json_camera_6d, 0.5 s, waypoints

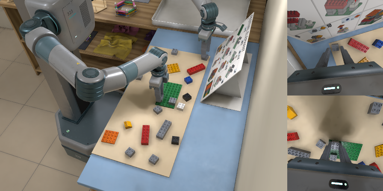R 78 5 1446, 8 65 76, 33 -73 59, 30. L 336 -235 1610, 8 65 76, -49 69 -54, 46. Camera 1142, -8 -65 -76
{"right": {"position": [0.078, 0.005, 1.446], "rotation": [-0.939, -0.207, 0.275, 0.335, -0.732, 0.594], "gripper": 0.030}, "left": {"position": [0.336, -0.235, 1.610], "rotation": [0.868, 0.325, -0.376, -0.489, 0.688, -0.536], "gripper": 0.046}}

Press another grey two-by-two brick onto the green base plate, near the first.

{"right": {"position": [0.081, 0.008, 1.450], "rotation": [-0.939, -0.201, 0.277, 0.332, -0.734, 0.593], "gripper": 0.000}, "left": {"position": [0.336, -0.235, 1.609], "rotation": [0.868, 0.324, -0.376, -0.489, 0.689, -0.535], "gripper": 0.046}}
